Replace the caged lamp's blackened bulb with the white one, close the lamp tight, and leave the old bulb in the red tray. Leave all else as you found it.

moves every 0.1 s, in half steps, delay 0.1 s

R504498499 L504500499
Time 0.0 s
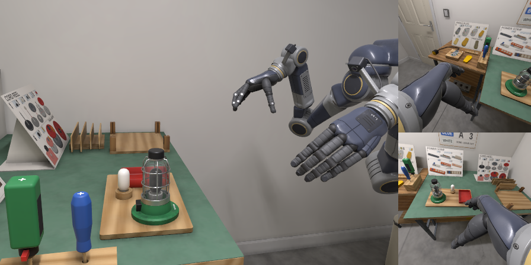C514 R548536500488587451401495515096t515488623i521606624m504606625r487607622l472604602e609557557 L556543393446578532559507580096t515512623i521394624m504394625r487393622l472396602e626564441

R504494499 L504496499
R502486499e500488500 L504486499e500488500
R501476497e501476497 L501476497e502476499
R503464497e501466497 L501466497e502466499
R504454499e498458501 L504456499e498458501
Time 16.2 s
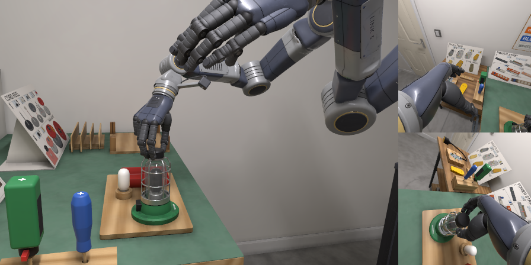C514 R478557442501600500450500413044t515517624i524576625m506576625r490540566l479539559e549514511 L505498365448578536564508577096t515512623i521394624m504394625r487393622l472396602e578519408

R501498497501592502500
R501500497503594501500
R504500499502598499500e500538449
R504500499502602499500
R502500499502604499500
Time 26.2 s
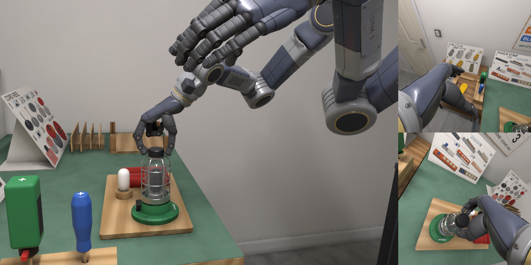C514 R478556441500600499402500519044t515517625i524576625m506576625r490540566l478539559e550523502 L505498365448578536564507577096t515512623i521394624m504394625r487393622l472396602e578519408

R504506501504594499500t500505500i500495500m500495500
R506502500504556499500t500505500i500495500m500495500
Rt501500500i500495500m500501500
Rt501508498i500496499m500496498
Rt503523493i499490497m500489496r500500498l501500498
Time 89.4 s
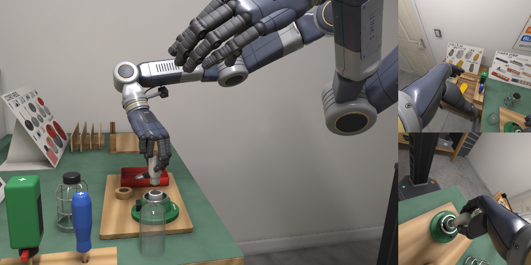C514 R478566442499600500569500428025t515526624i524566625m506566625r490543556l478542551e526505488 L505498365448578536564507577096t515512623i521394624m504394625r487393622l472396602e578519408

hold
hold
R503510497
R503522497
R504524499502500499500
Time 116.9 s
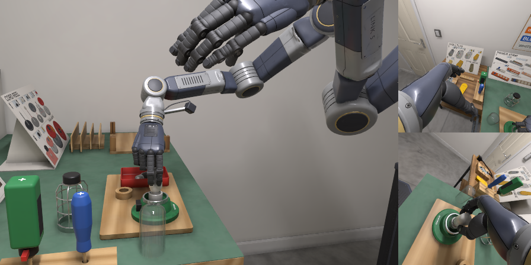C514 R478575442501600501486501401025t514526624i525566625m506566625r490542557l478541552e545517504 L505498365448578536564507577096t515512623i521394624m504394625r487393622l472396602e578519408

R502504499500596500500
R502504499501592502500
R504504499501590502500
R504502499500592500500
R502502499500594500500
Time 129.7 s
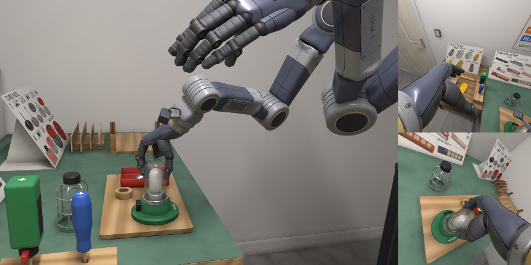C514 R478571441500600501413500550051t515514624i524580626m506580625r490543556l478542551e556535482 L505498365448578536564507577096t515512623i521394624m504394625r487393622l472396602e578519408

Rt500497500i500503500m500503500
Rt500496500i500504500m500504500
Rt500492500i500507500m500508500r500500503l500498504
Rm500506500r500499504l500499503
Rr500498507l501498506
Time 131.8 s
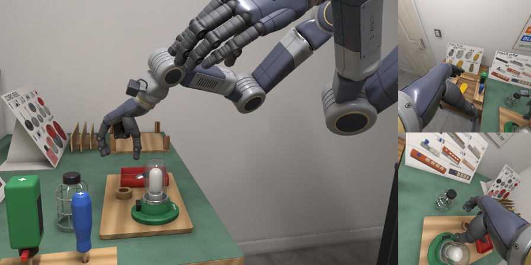C514 R451558435501600500404501526063t515507624i524585626m506586625r490540566l479539560e535520480 L505498365448578536564507577096t515512623i521394624m504394625r487393622l472396602e578520408

R406506477499472503500t500505500i500495500m500495500
R413506479499474503500t500505500m500495500
R433506483499480503500t500501500i500499500m500499500
R454502488499488503500t501507500i500496500m500497500r500500499l500500499
R479502494501494502500t500502500i500498500m500498500r500501500l500501500
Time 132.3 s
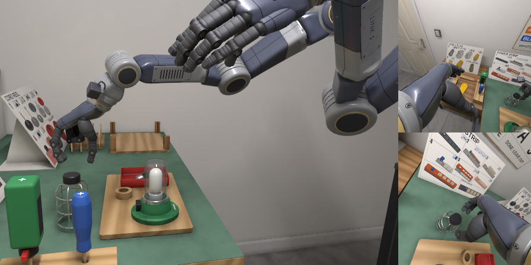C514 R431559430501600500400501507053t515512624i524580626m506581625r490540566l479539560e525509471 L505498365448578536564507577096t515512623i521394624m504394625r487393622l472396602e578520408

R496500499t500508499i500495499m500495499r500500499l500500499
Rt500499500i500501500m500500499r500500501l500500501
R504498501499500503500t500498500m500501500
hold
hold
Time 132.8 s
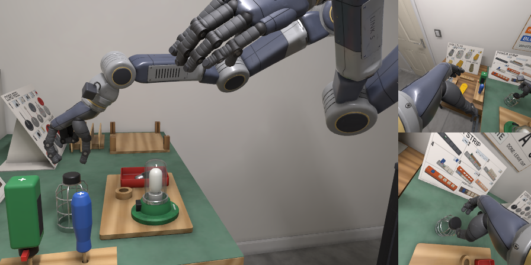C514 R429560429500600500400500505048t515516624i524579626m506579625r490540566l479539560e524507469 L505498365448578536564507577096t515512623i521394624m504394625r487393622l472396602e578519408

R502512499
R504526499
R504536499
R504542499t500504500i500496500m500496500
R504540501t500505500i500495500m500495500
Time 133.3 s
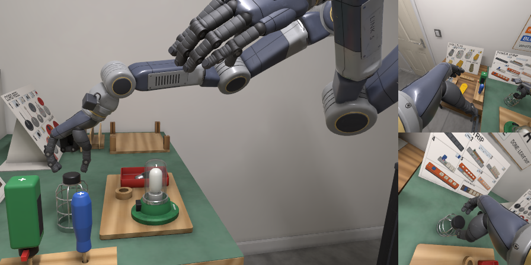C514 R429566429500600500400500505049t515515624i524579626m506579625r490540566l479539560e524508468 L505498365448578536564507577096t515512623i521394624m504394625r487393622l472396602e578519408

R504530499t500505500i500494500m500495500
R502514499t500504500i500494500m500495500
Rt500503500i500494500m500495500
Rt500499500i500494500m500501500
Ri500494500
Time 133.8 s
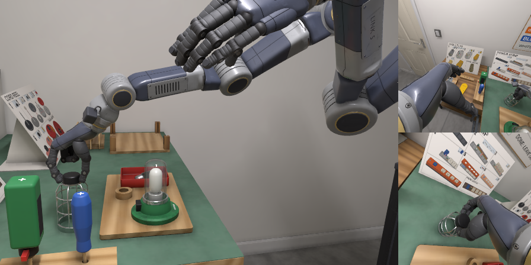C514 R429571429500600500400500505037t515519624i524569626m506573626r490540566l479539560e525509465 L505498365448578536564507577096t515512623i521394624m504394625r487393622l472396602e578519408

Rt500501500i500499500m500499500
Rt500509499i499496499m500495499r500500499l500500499
Rt501511499r500500497l500500498
R506498500t501511498i499494498m500493498l501500497
Rt501512498m500492498r500500497
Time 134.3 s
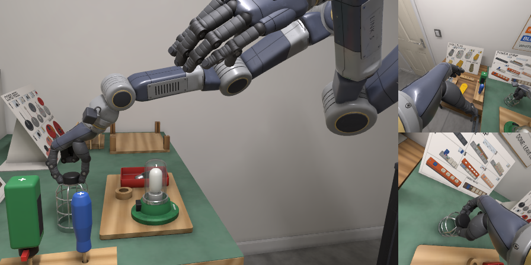C514 R429572429500600500400500505036t515520624i524567626m506574625r490540565l478539559e525509465 L505498365448578536564507577096t515512623i521394624m504394625r487393622l472396602e578519408

Rt501513498i499493498m500491498r500501498l500501498
R503494501t501514497r500501498
R504476501500494500500t501515497i499492498
R504452499500486500500t501517496m499490497l500500499
R502420499500480500500t501517496i499489497r500500499
R502392499500472500500t501518496i499488497e486474532
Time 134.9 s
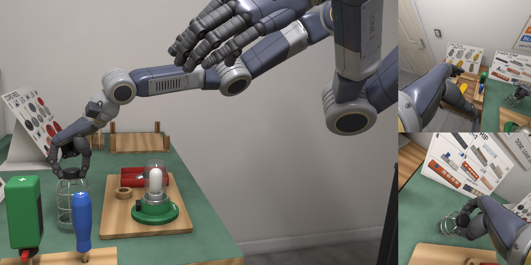C514 R429565429500600500400500498032t515521624i524568625m506570625r490541562l478540556e525509470 L505498365448578536564507577096t515512623i521394624m504394625r487393622l472396602e578519408

R504380499500468500500t501519496m500493498r500501499l501500499e482464534
R508380499500466500500t502521495i498488497
R527386504499458498500
R552398510499448498500t503523494i498487496m500491497r499500499
R580428519500444500500
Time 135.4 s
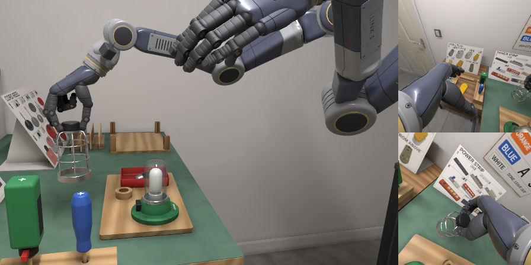C514 R431537430500600500405500469032t514522624i524567626m506570625r490542560l479540555e522503478 L505498365448578536564507577096t515512623i521394624m504394625r487393622l472396602e578519408

R606462525500442500500t503525493i498485496m499490497r500500499l500501499e535530564
R617486528499442498500e544538561
R619496527499444498500t504527492i498484495m499489496r500501499e549540551
R617500526499446498500
R609502522499448498500t504529491i498483494m500488496r500500499l500500499
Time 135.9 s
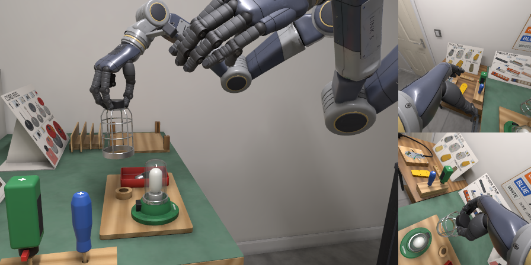C514 R461527438499600500438499422031t514522624i524567626m506569625r490542559l479541554e535513496 L505498365448578536564507577096t515512623i521394624m504394625r487393622l472396602e578519408

R586502517499460498500
R561500511501472496500t504531490i497482494r500500499
R534500506501486496500t504532489m499487495
R513500500499496498500t504533488r500501499l500500499
Rt504534488i498481493m500486495
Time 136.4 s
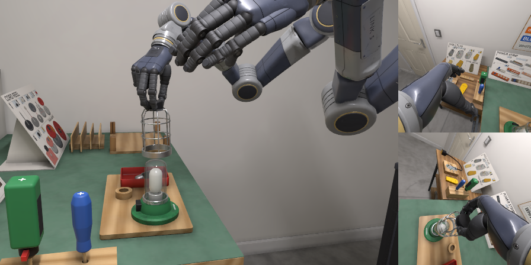C514 R478528442499600500461500408031t514522624i523567626m506569625r490542558l478541553e541517500 L505498365448578536564507577096t515512623i521394624m504394625r487393622l472396602e578519408

Rt505535488i498480493r500501499
Rt505536487i498479493m500485495
R504498499
Rt505538485i497478492m499484493r499500499l500501499
hold
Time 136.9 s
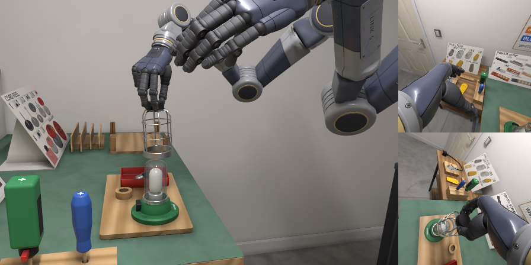C514 R478528442500600500461500408031t515522624i524567626m507569625r490543557l478541552e541517500 L505498365448578536564507577096t515512623i521394624m504394625r487393622l472396602e578520408

hold
R503518497
R503542497
R504566499e526524495
R504582499
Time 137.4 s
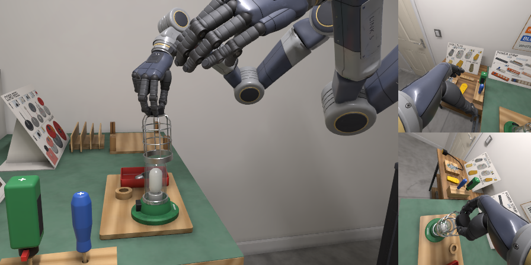C514 R478532442500600500461500408031t514522624i525567626m507569625r489543556l478542551e543520499 L505498365448578536564507577096t515512623i521394624m504394625r487393622l472396602e578520408

R504588499
R504582499500494500500
R504558499500470500500
R504532499500442500500
R502514499501422502500
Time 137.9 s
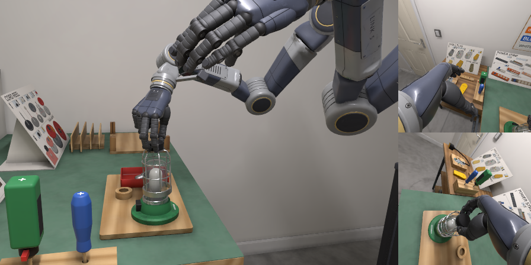C514 R478554442500600500471500404031t514522624i525567626m507569625r489543556l478542551e550526496 L505498365448578536564507577096t515512623i521394624m504394625r487393622l472396602e578519408

R501508497501414502500
R503508497500426500500
R504510499501448497500
R504510501501472497500
hold
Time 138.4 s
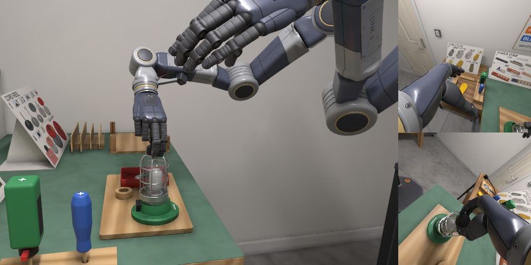C514 R478556441499600499535499406031t515522624i524567626m506569624r489543556l478542551e535515493 L505498365448578536564507577096t515512623i521394624m504394625r487393622l472396602e578519408

hold
hold
R507502502504510499500t506539485m499485495e508504510
R509494501504526499500
R508492499504550499500
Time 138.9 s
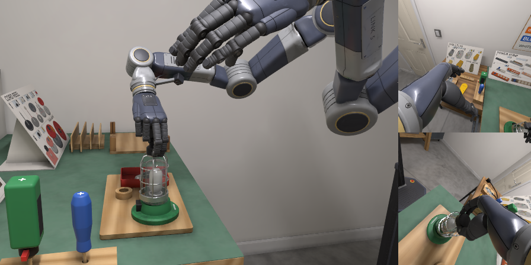C514 R478556441500600499537499407031t515522624i524567626m506569624r489543556l478542551e535514493 L505498365448578536564507577096t515512623i521394624m504394625r487393622l472396602e578520408

R506490498503570501500
R506494498501578502500
R505494496500572500500
R503496497500544500500e530518502
R501498497500516500500
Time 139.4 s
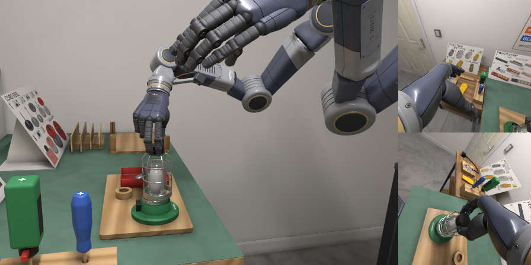C514 R479555441500600500474500404031t515522624i524567626m506569625r489543556l478542551e550526497 L505498365448578536564508577096t515512623i521394624m504394625r487393622l472396602e578519408

hold
hold
R503498501499498504500
R504498501498498507500
R504500501499488504500
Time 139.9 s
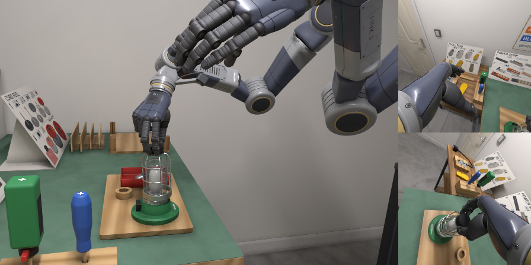C514 R478555441498600499471499404031t515522624i524567626m506569625r489543556l478542551e551527497 L505498365448578536564507577096t515512623i521394624m504394625r487393622l472396602e578519408

R504502499501476502500
R502502499500464500500
R502504499500454500500
R502504499500448500500
R504506499500446500500
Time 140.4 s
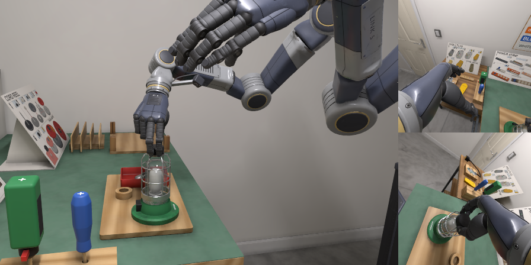C514 R478556442497600498502498400031t515522624i524567626m506569624r489543556l478542551e543521497 L505498365448578536564507577096t515512623i521394624m504394625r487393622l472396602e578519408

R504508501500448500500
R502506499500452500500
R502502499502470499500
R503502501i497476491m500486495
Rt499538484
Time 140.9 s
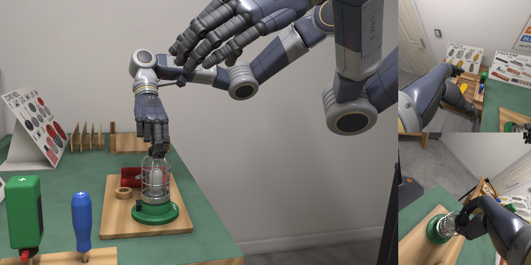C514 R478557441498600497538498408031t521522624i524568626m506568624r489543556l478542551e536515493 L505498365448578536564507577096t515512623i521394624m504394625r487393622l472396602e578519408

hold
R504502501502506499500t498538485
R504502501505542496500e527520516
R502504499507580496500t497538485
R499504498506598498500
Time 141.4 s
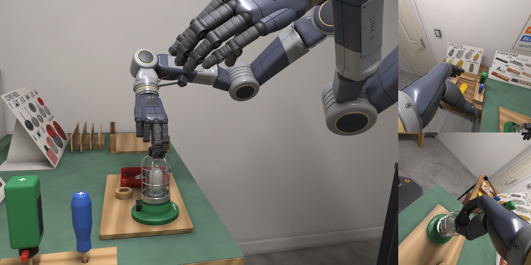C514 R478557442499600498526498404031t518523624i524568626m507569625r489543556l478542551e538517495 L505498365448578536564507577096t515512623i521394624m504394625r487393622l472396602e578519408

R499504498504604499500
R497504499502606499500
R498504501502606499500
R498504501502604499500e553540469
R498504501501604497500t505538485i496478492
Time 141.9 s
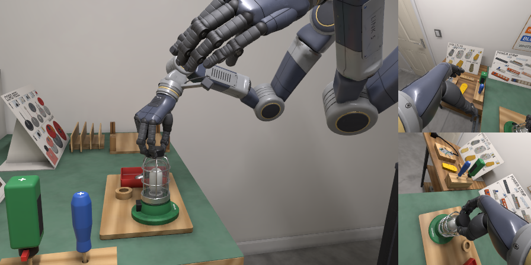C514 R478557441499600500438499422031t513522624i525566625m507570624r489543556l478542551e558532494 L505498365448578536564507577096t515512623i521394624m504394625r487393622l472396602e578519408

R501504502501606497500
R501504502501606497500
R501504502501606497500
R503504503501606497500t506539485e456490464
R503504503501604497500
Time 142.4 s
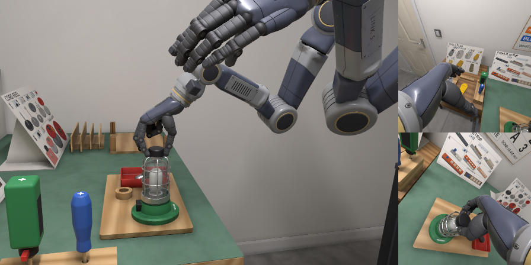C514 R478557441500600500401500517031t513522624i524566625m507570624r489543556l478542551e559537481 L505498365448578536564507577096t515512623i521394624m504394625r487393622l472396602e578519408

R504504501502598499500t505530491i497483495m499488497
R504504501500562500500t501511498i499494499m500496499
R504504501497524499500t500499500i500501500m500501500
Rt500498500i500502500m500502500
Rt500497500i500503500m500504501
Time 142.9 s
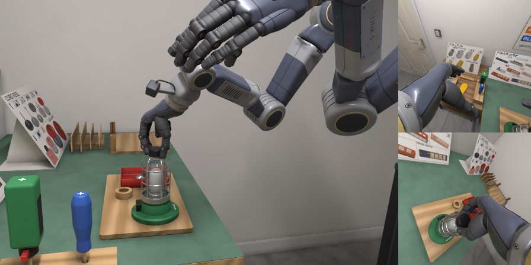C514 R478557441500600500425499566033t513521624i524567626m507570624r489543556l478542551e551534475 L505498365448578536564507577096t515512623i521394624m504394625r487393622l472396602e578520408

Rt500496500i500504500m500504501
R504502501t501494499i500508499m500510501r500500502l501498502
Rt502497500m499511502r501497504l500499503
Rt502500500i499504500m499512502r501498506l501498505
Rr500499503l501499503
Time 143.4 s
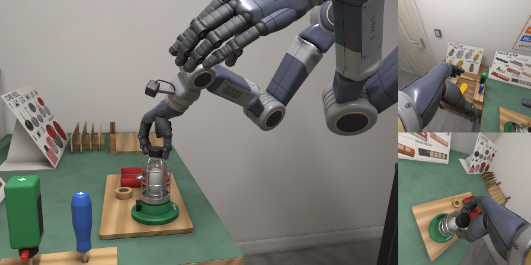C514 R478557441500600500425500567047t514515624i524576625m507577624r490542558l478540553e551534474 L505498365448578536564507577096t515512623i521394624m504394625r487393622l472396602e578519408

Rm500498500r500500502l501498503
R504494499t500501500i500499500m500492500r500500502l501499503
R504490499500494500500
R502492499500456500500r500500502e519506525
R502496499500418500500r500500502l500500501e546516543
